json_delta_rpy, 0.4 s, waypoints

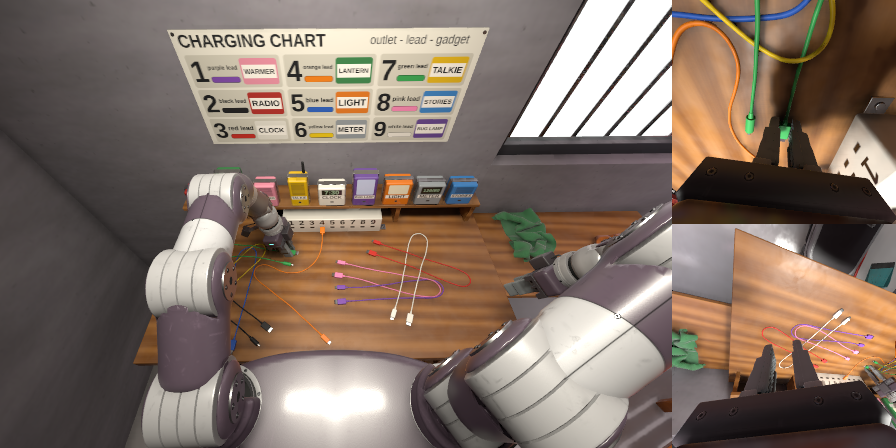R 295 -419 1028, 23 21 -95, -48 87 7, 26. L 515 155 835, -4 -25 -97, 99 -16 0, 16. Base. Head 0 52. Camera 15 -1 1620, 62 0 -79, 0 -100 0

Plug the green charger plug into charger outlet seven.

{"right": {"position": {"x": 1.7, "y": 0.2, "z": -0.2}, "rotation": {"roll": 0.0, "pitch": 0.1, "yaw": 0.0}}, "left": {"position": {"x": 1.1, "y": -1.4, "z": 4.9}, "rotation": {"roll": -0.2, "pitch": -0.3, "yaw": 0.0}, "grip": 0.00}, "base": {"forward": 0.2, "left": 0.0, "turn_left": 0.0}}
